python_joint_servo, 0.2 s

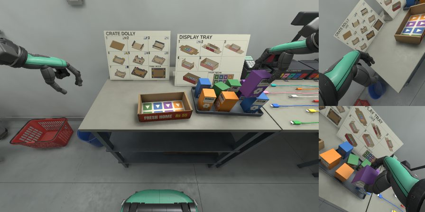R joints 63 77 -31 101 78 -78 13, 532 -409 213, -1 0 -100, 100 9 -1, 55, tips 15 10 124, 24 80 125, 7 80 125, -10 43 56, -22 42 51. L joints 109 88 -87 113 96 -64 -1, 488 341 187, 0 0 -100, -90 44 0, 42, tips 15 -19 124, 24 -75 125, 7 -75 125, -10 -40 66, -21 -39 59. Torso joints 210. Base. Head 0 38. Camera 157 0 438, 67 0 -74, 0 -100 0
right.servo_j([1.101, 1.349, -0.549, 1.760, 1.365, -1.362, 0.221])
right.gripper.move(0.055)
right.move_thumb(0.015, 0.010, 0.124)
right.move_index(0.024, 0.080, 0.125)
right.move_middle(0.007, 0.080, 0.125)
right.move_ring(-0.010, 0.043, 0.056)
right.move_little(-0.022, 0.042, 0.051)
left.servo_j([1.908, 1.530, -1.523, 1.964, 1.671, -1.125, -0.010])
left.gripper.move(0.042)
left.move_thumb(0.015, -0.019, 0.124)
left.move_index(0.024, -0.075, 0.125)
left.move_middle(0.007, -0.075, 0.125)
left.move_ring(-0.010, -0.040, 0.066)
left.move_little(-0.021, -0.039, 0.059)
torso.move(0.210)
base.move(0.000, 0.000, 0.000)
head.move(0.001, 0.664)

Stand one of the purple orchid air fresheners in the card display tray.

right.servo_j([1.185, 1.270, -0.616, 1.828, 1.293, -1.419, 0.342])
right.gripper.move(0.040)
right.move_thumb(0.015, 0.022, 0.123)
right.move_index(0.024, 0.074, 0.125)
right.move_middle(0.006, 0.073, 0.124)
right.move_little(-0.021, 0.041, 0.052)
left.servo_j([1.907, 1.530, -1.524, 1.961, 1.673, -1.123, -0.014])
left.move_thumb(0.015, -0.018, 0.124)
